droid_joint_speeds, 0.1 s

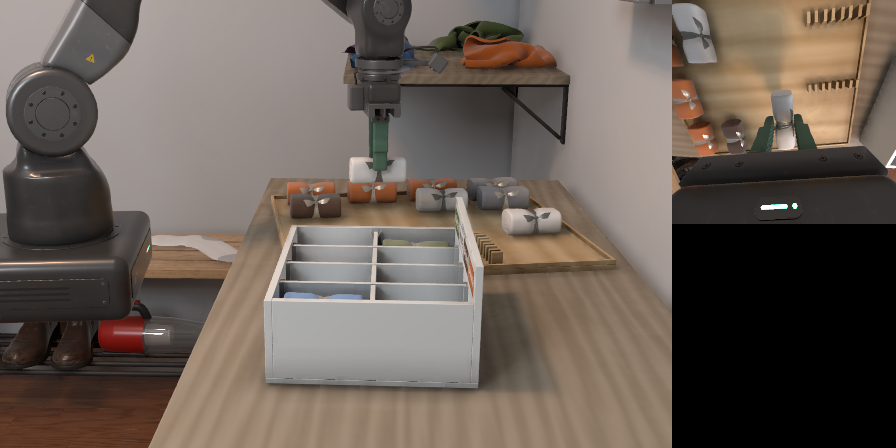R joints -15 34 92 1 53 13, 522 59 132, 0 1 -100, 4 -100 -1, 28. Torso joints 425. Base. Camera 363 -1267 419, 7 96 -28, 100 -7 0

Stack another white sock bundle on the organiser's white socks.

[0.46, -0.14, 0.23, -0.01, -0.06, -0.30, 0.86, 0.000, 0.000, 0.000, 0.00]
